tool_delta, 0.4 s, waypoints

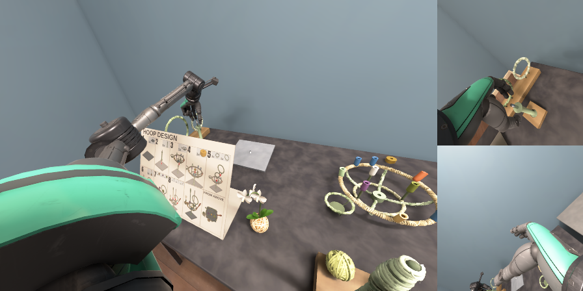R 432 -14 0, -58 -4 81, 81 5 58, 96, tips 15 -12 123, 21 106 124, 4 106 125, -13 107 122, -28 104 102. L -158 322 701, 0 100 0, 56 0 -83, 48, tips 15 -15 124, 23 -78 125, 6 -78 125, -10 -40 66, -21 -39 60. Base. Head 48 28. Camera 521, -9 57 81, 99 15 0

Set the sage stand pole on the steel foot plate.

R500500500 L500499543500500500499t500500500i500500500m500500500r500500500l500500500 B500500500 E500500
